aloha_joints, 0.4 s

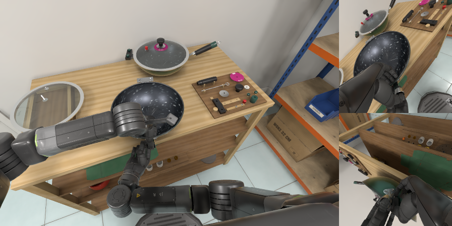R joints 21 -3 -83 81 -55 -101 -87, 386 19 71, 87 -30 40, 36 -18 -91, 0, tips 17 37 105, 19 56 107, 7 44 76, -10 41 68, -21 40 61. L joints 60 25 -81 114 40 -86 78, 368 -2 90, -23 -7 -97, -96 17 22, 43, tips 15 -17 124, 21 -77 125, 4 -72 125, -12 -72 122, -27 -71 109. Torso joints 386. Base. Head -10 52. Camera 65 -12 631, 60 -11 -79, -17 -98 0
[1.039, 0.430, -1.422, 1.997, 0.700, -1.496, 1.363, 0.45, 0.015, -0.017, 0.124, 0.021, -0.077, 0.125, 0.004, -0.072, 0.125, -0.012, -0.072, 0.122, -0.027, -0.071, 0.109, 0.373, -0.049, -1.449, 1.413, -0.958, -1.763, -1.514, 0.00, 0.017, 0.037, 0.105, 0.019, 0.056, 0.107, 0.007, 0.044, 0.076, -0.010, 0.041, 0.068, -0.021, 0.040, 0.061, 0.386, 0.000, 0.000, 0.000, -0.174, 0.909]

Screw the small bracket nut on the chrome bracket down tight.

[1.037, 0.429, -1.422, 1.995, 0.702, -1.494, 1.362, 0.29, 0.015, -0.029, 0.123, 0.021, -0.072, 0.125, 0.004, -0.068, 0.125, -0.012, -0.070, 0.122, -0.027, -0.071, 0.109, 0.374, -0.049, -1.448, 1.413, -0.958, -1.763, -1.515, 0.04, 0.018, 0.035, 0.105, 0.018, 0.061, 0.107, 0.007, 0.044, 0.075, -0.010, 0.041, 0.067, -0.021, 0.040, 0.061, 0.386, 0.000, 0.000, 0.000, -0.174, 0.909]
